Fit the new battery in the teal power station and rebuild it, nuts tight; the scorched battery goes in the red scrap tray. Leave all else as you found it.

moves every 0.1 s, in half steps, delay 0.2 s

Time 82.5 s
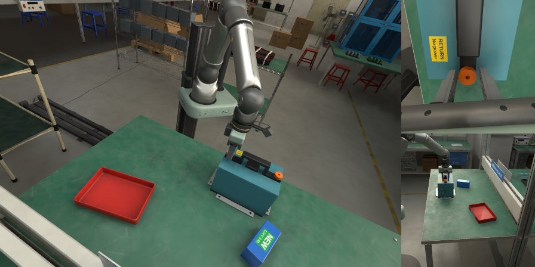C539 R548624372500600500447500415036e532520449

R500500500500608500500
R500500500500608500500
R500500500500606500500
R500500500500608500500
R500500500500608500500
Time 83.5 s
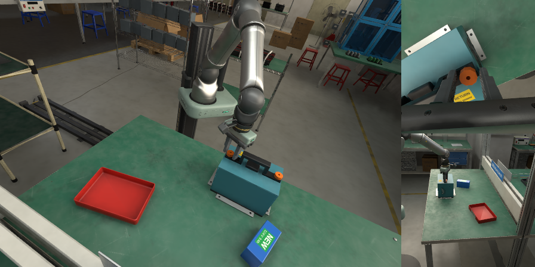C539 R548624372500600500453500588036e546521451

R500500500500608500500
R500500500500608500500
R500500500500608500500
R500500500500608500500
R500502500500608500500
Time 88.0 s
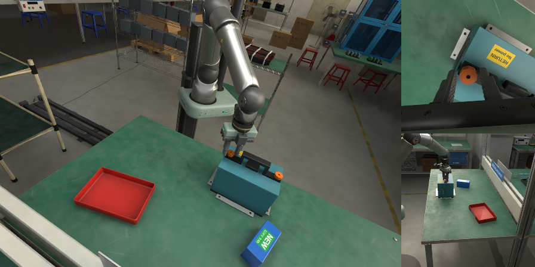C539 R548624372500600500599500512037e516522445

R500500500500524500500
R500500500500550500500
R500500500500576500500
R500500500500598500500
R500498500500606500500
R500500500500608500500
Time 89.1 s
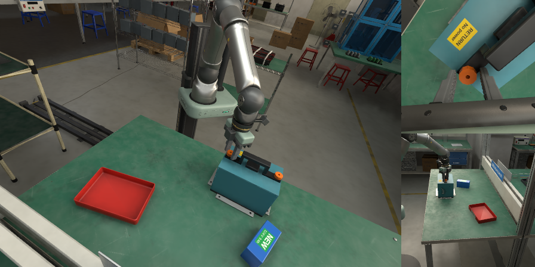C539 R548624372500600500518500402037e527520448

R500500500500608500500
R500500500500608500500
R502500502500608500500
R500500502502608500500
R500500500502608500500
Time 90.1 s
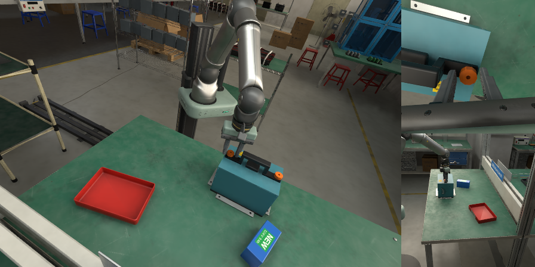C539 R548624372500600500406500534037e541520450

R500498500500608500500
R500500500500608500500
R500500500500606500500
R500500500500608500500
R500500500500608500500
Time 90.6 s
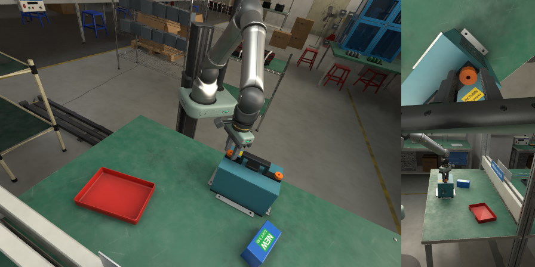C539 R548624372500600500482500598037e549521451

R500500500500608500500
R500500500500608500500
R500502500502608502500
R500502500502604500500
R500500500500584500500
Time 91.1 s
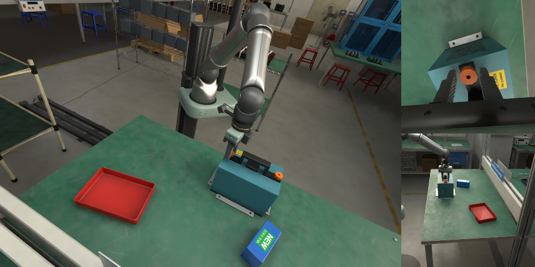C539 R548624372500600500577500564037e557524452

R500500500500556502463
R500500500500508500500
R500500500500462500500
R500500500500424500500
R500500500500400500500
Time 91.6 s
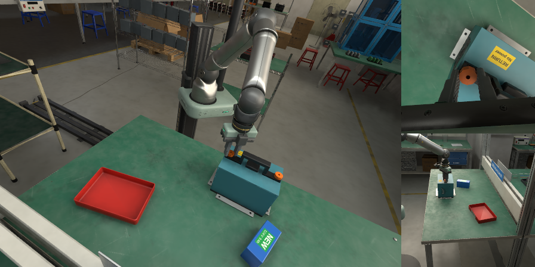C539 R548624372500600500597500524026e560525452

R500500500500392500500
R500500500500392500500
R500500500500392500500
R498500500500392498500
R498500500500392498500
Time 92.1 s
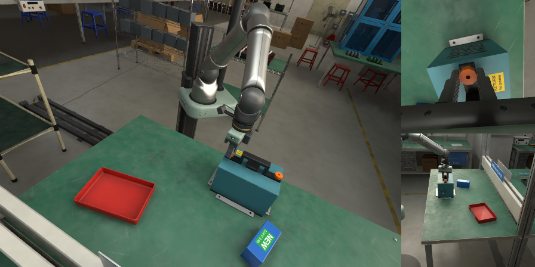C539 R548624372500600500536500593026e552522451

R498500500500392500500
R498500500500392500500
R498500500500392500500
R498498500500392500500
R498498500500392500500
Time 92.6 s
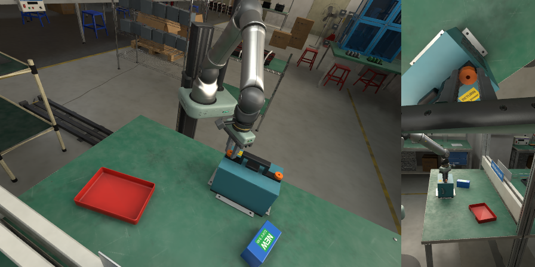C539 R548624372500600500437500578026e544520451

R498498498500392500500
R498498498500394500500
R500498498500392500500
R500498498500392500500
R500498498500392500500
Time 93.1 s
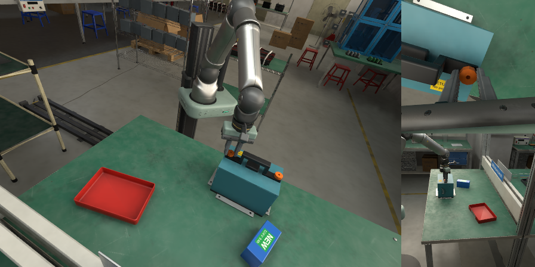C539 R548624372500600500400500495026e538520450

R500498498500392500500
R500498498500392500500
R500498498500392500500
R500498498500392500500
R500498500500392500500
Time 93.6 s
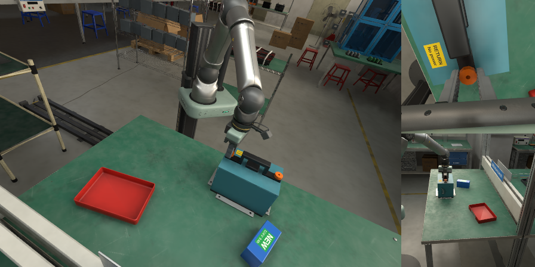C539 R548624372500600500463500407026e530520448

R500498500500392500500
R500498500500392500500
R500498500500392500500
R500498500500392500500
R500498500500392500500
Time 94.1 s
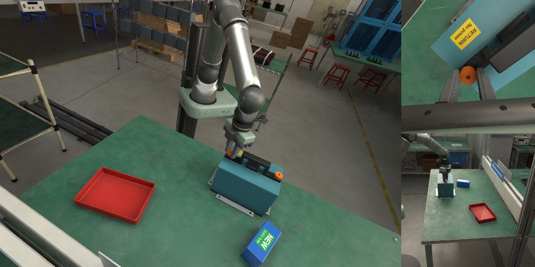C539 R548624372500600500562500422026e523521447

R500498500500396500500
R500498500500414500500
R500498500500438500510
R500498500500468500500
hold
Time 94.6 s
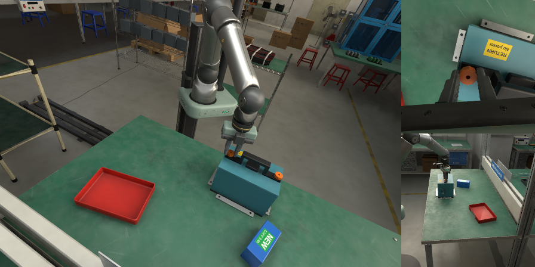C539 R548624372500600500600500503027e516522446

hold
hold
hold
R500500500500522500500
R500500500500550500500
R500500500500578500500
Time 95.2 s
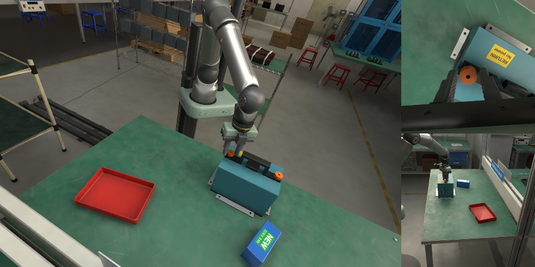C539 R548624372500600500600500509036e516522446

R500500500500598500500
R500500500500606500500
R500500500500608500500
R500500500500608500500
R500500500500608500500
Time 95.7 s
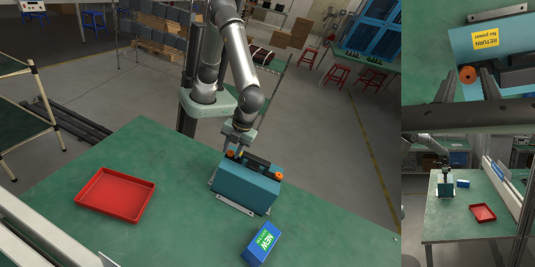C539 R548624372500600500572500431036e523521447

R500500500500608500500
R500500500500608500500
R500500500500608500500
R500500500500608500500
R500500500500608500500
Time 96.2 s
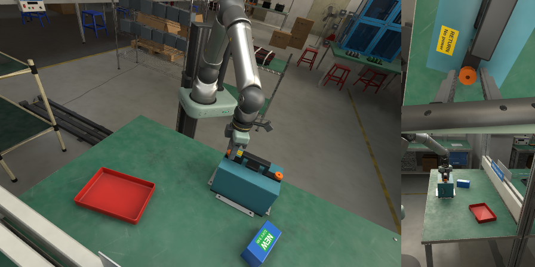C539 R548624372500600500476500403036e530520449

R500500500500608500500
R500500500500608500500
R500500500500608500500
R500502502500608500500
R500502500500608500500
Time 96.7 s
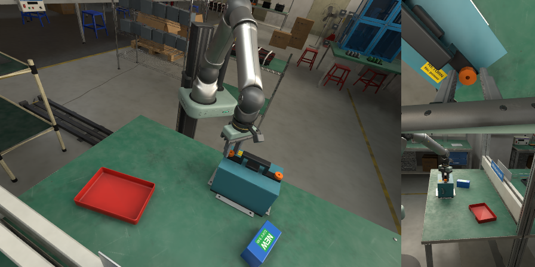C539 R548624372500600500407500462036e536519450

R500500500500608500500
R500500500500608500500
R500500500500608500500
R500500500500608500500
R500500500500606500500
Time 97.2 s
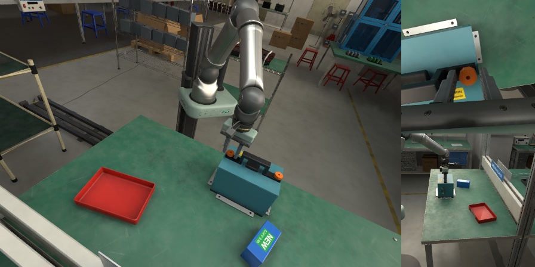C539 R548624372500600500428500569036e544520451

R500500500500606500500
R500502500500608500500
R500502500500608500500
R500500500500608500500
R500500500500608500500
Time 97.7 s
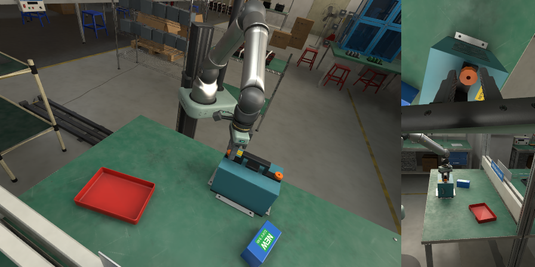C539 R548624372500600500524500597036e552522451

R500500500500608500500e540512504
R500500500500604500500
R502500500500584502500
R500500500500556502464
R500500500500508500500
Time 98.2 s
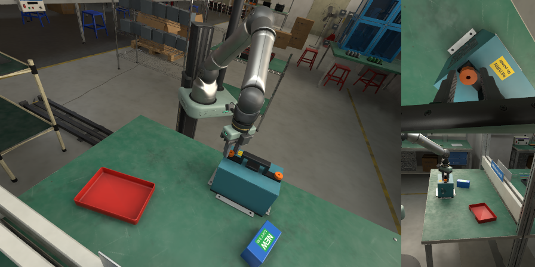C539 R548624372500600500595500532036e561525452

R500502500500462500500
R500502500500426500500
R500502500500402500500
R500502500500392500500
R500500500500392500500
